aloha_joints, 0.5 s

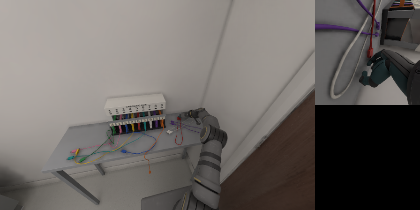R joints 40 63 17 55 44 46 -154, 663 -228 867, 66 -25 -71, 28 96 -8, 10, tips 14 23 91, 15 55 91, 5 36 62. Torso joints 515. Base. Camera 26 140 1503, 79 -17 -59, -21 -98 0
[0.705, 1.106, 0.305, 0.957, 0.771, 0.797, -2.689, 0.12, 0.014, 0.023, 0.091, 0.015, 0.055, 0.091, 0.005, 0.036, 0.062, 0.515, 0.000, 0.000, 0.000]

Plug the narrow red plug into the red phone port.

[0.692, 1.058, 0.345, 1.069, 0.796, 0.716, -2.708, 0.13, 0.014, 0.023, 0.091, 0.015, 0.055, 0.091, 0.005, 0.037, 0.063, 0.515, 0.000, 0.000, 0.000]
